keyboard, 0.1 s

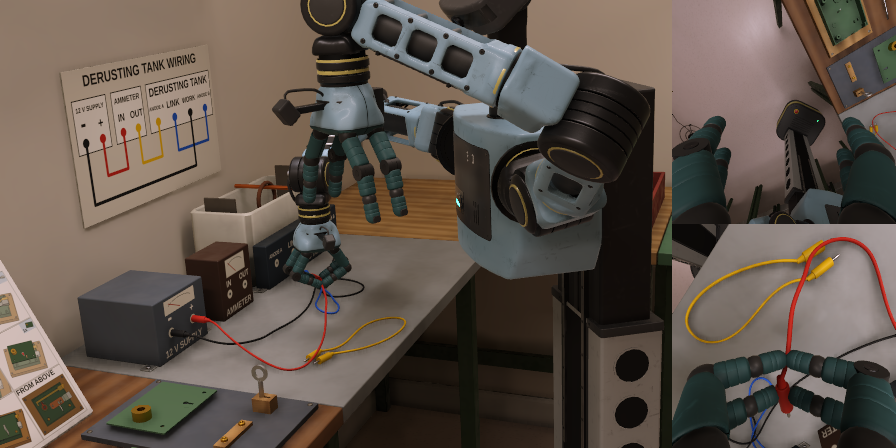R -71 573 1591, 0 100 0, -94 0 -33, 0, tips 19 -5 109, 19 8 110, -19 11 108, -19 -12 109. L 1 255 1010, 0 100 0, -55 0 83, 112, tips 19 66 131, 19 -66 131, -19 -66 131, -19 66 131. Base. Camera 664, -2 27 96, 100 7 0

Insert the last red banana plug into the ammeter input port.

R> a6 r20 s3 q2
